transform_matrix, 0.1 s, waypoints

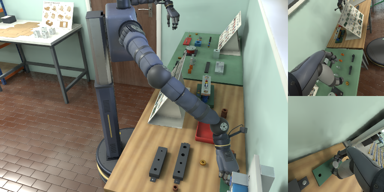R 387 -770 839, 0 0 -100, 8 -100 0, 17, tips 15 30 124, 24 62 126, 6 61 125, -10 40 61, -21 40 55. L 417 399 1094, 0 0 -100, -33 94 0, 57, tips 15 -11 124, 24 -82 125, 6 -83 126, -10 -40 66, -21 -40 59. Base. Camera -6 -1329 1672, 9 82 -56, 99 -13 -4
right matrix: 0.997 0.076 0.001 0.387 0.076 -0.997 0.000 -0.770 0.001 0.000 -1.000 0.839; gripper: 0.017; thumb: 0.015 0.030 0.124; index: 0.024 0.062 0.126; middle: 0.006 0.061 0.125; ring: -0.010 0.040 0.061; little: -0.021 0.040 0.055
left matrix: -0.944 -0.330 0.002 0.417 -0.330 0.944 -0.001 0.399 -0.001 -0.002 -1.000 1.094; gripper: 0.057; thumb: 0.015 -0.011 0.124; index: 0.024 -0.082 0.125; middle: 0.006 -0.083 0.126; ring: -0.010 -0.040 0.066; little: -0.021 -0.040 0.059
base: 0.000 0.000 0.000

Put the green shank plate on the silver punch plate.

right matrix: 0.997 0.080 -0.001 0.387 0.080 -0.997 0.001 -0.770 -0.001 -0.001 -1.000 0.844; gripper: 0.003; thumb: 0.017 0.050 0.117; index: 0.022 0.052 0.123; middle: 0.006 0.055 0.122; ring: -0.010 0.041 0.057; little: -0.021 0.040 0.052
left matrix: -0.944 -0.330 0.002 0.417 -0.330 0.944 -0.001 0.399 -0.001 -0.002 -1.000 1.093; gripper: 0.056; ring: -0.010 -0.041 0.064
